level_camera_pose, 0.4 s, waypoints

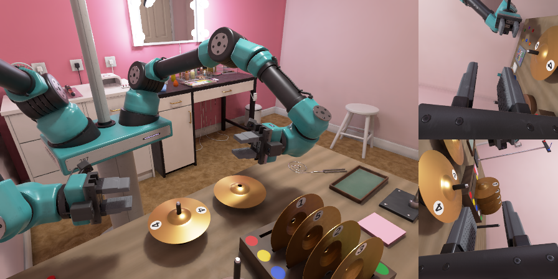R -185 324 408, 97 5 24, 5 -100 1, 38. L 72 278 531, -91 -10 -40, -9 99 -5, 30. Camera 471, -1 44 90, 100 2 0
R454581352597505524505400501038 L518569383409490460491599495030

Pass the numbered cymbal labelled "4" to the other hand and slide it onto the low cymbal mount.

R454579352597504524504400501038 L518569383409489460491599495030
